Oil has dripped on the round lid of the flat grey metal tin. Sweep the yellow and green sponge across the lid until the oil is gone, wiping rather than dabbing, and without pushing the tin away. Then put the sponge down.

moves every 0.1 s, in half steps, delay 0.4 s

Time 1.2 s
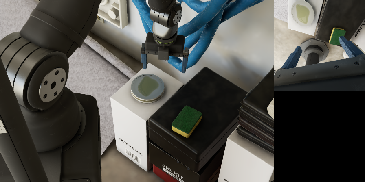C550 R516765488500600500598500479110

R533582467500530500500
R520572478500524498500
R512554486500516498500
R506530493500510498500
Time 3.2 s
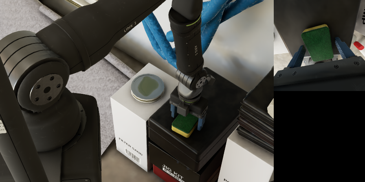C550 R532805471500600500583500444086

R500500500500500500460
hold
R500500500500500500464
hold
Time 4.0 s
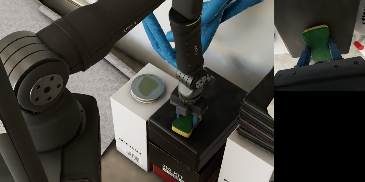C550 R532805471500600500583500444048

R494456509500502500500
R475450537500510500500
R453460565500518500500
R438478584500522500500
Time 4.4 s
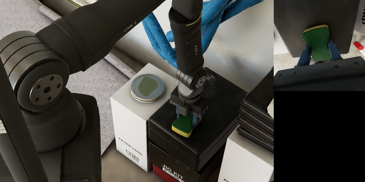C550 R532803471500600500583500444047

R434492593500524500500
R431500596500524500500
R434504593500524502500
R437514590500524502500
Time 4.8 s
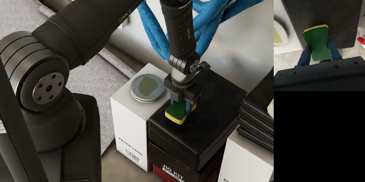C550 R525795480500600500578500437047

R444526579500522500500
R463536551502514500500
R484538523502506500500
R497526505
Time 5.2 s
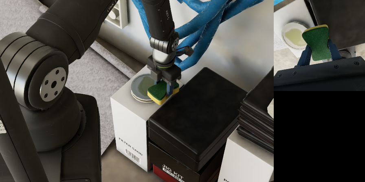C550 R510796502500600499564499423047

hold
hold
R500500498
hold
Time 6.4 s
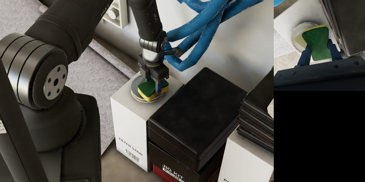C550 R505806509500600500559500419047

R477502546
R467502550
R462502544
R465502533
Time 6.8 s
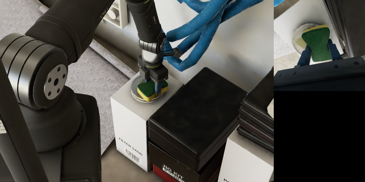C550 R504809513500600500558500419047

R473502518
R484502496
R497502479
R511502464
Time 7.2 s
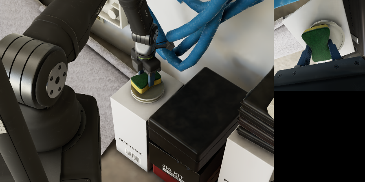C550 R497809522500600500559500419047

R523502454
R533502450
R536502453
R535502467
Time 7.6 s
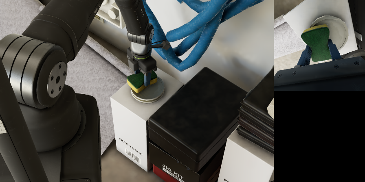C550 R496809519500600500559500419047

R528498480
R516482492
R510460494
R514440485500496500500
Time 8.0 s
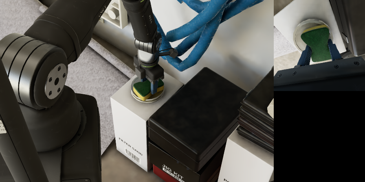C550 R503809510500600500559500419047

R525434467500490500500
R540450446500484500500
R552474428500480500500
R559492418498480500500
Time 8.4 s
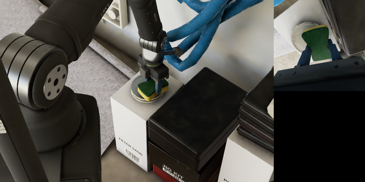C550 R505804509500600500559500419047

R559498418498480500500
R560500416500478500500
R559500418500478500500
R556504423498480500500
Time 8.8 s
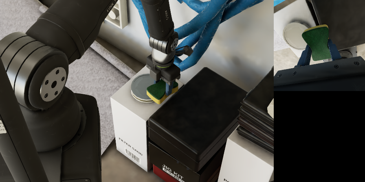C550 R514795497500600501568501427047

R549512434498482500500
R531522456500488500500
R513528481
R503520495
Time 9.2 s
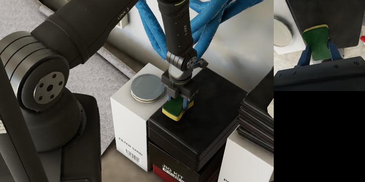C550 R526795479500600500578500438047

hold
hold
R500500500
R500502500
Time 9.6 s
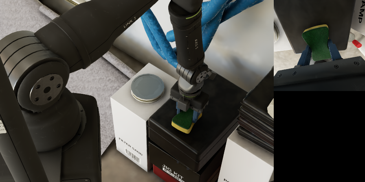C550 R532800471500600500583500444047

R500512500
R500524500
R500526500
R500522500
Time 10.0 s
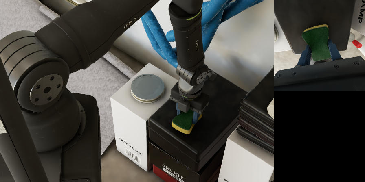C550 R532800471500600500582500443047

R500512500
hold
R500502500500498500500
hold
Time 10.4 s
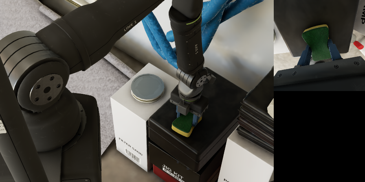C550 R532804471500600500582500443047

hold
R500502500500500500540
R500502500500500500540
R500500500500500500540
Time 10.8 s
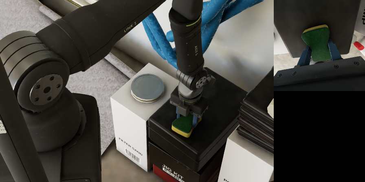C550 R532805471500600500583500444047

R500500500500500500537
hold
hold
hold
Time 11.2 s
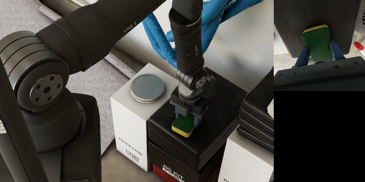C550 R532805471500600500583500444076

hold
R500496500
R500480500
R500458500
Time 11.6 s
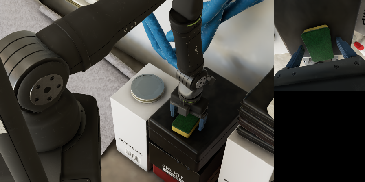C550 R532805471500600500583500444092

R499432498
R494414492
R485410486
R480418483
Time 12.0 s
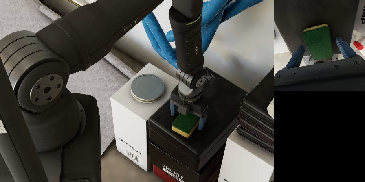C550 R532802471500600500583500444092

R480438483
R487456486
R492480492
R499494498
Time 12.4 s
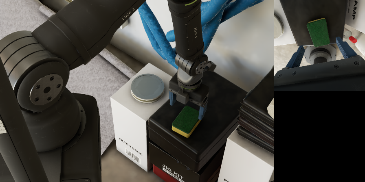C550 R529783469500600500583500444092

hold
hold
hold
hold
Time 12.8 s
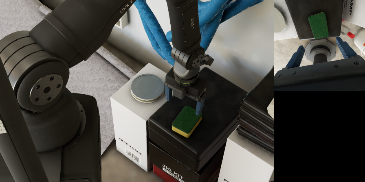C550 R527778467500600500583500444092

hold
hold
hold
hold
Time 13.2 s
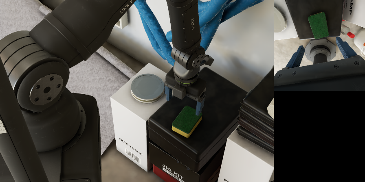C550 R527778467500600500583500444092

hold
hold
hold
hold
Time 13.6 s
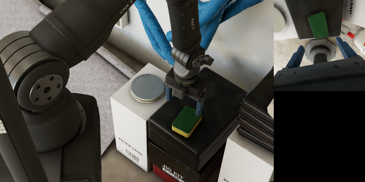C550 R527778467500600500583500444092

hold
hold
hold
hold
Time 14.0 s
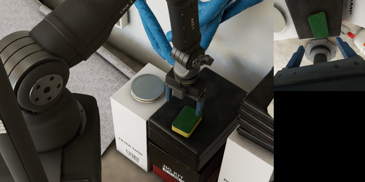C550 R527778467500600500583500444092

hold
hold
hold
hold
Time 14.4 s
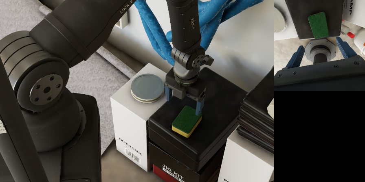C550 R527778467500600500583500444092

done
